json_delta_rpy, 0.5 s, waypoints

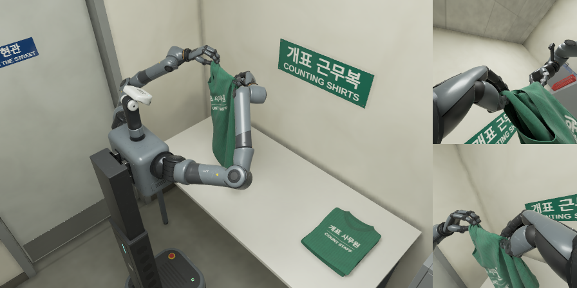R 532 -121 797, -11 87 -47, 94 25 25, 0, tips 17 44 120, 24 56 124, 6 56 124, -13 52 121. L 544 34 827, 44 -75 -50, -26 43 -87, 0, tips 17 -45 121, 25 -60 125, 6 -60 125, -13 -54 121. Base. Camera -460 -1176 1668, 48 59 -65, 75 -66 -4

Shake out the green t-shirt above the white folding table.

{"right": {"position": {"x": -0.3, "y": 0.0, "z": 0.3}, "thumb": {"thumb_x": 3.9, "thumb_y": 20.0, "thumb_z": -10.0}, "index": {"index_x": -0.9, "index_y": -15.5, "index_z": -6.4}, "middle": {"middle_x": 0.0, "middle_y": -6.2, "middle_z": -3.2}, "ring": {"ring_x": -0.1, "ring_y": -0.1, "ring_z": 0.0}}, "left": {"position": {"x": -0.3, "y": 0.1, "z": 0.2}, "thumb": {"thumb_x": 4.0, "thumb_y": -19.6, "thumb_z": -9.4}, "index": {"index_x": -1.0, "index_y": 16.9, "index_z": -7.0}, "middle": {"middle_x": 0.0, "middle_y": 8.4, "middle_z": -3.8}, "ring": {"ring_x": -0.1, "ring_y": -0.4, "ring_z": 0.0}}}
